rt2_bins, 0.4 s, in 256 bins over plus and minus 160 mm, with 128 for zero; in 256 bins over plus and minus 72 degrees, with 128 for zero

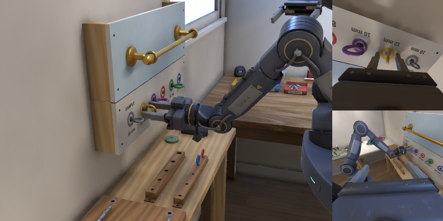R 223 -210 458, 53 77 -35, 82 -58 -2, 110. L 670 25 230, 96 -27 0, 26 94 -22, 45. Camera 519 1079 638, 9 -93 -36, -100 -9 -3

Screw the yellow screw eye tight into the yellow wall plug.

0 128 128 128 128 128 128 0 128 128 128 45 149 119 150
